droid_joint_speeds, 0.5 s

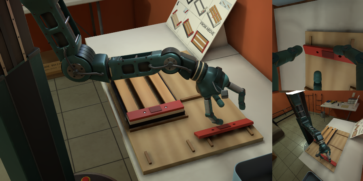R joints -23 9 89 -15 -31 -160, 567 184 917, 44 16 -88, -87 -17 -47, 71, tips 0 -44 153, 39 23 152, -36 21 153. Torso joints 786. Base. Camera 700 -623 1590, -39 70 -59, 90 43 -7

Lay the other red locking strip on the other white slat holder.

[-0.06, 0.46, -0.59, 0.16, -0.64, -0.13, 0.52, 0.000, 0.000, 0.000, 0.000, 0.000, 0.000, 0.000, 0.000, 0.000, 0.000, 0.000, 0.000, 0.000]
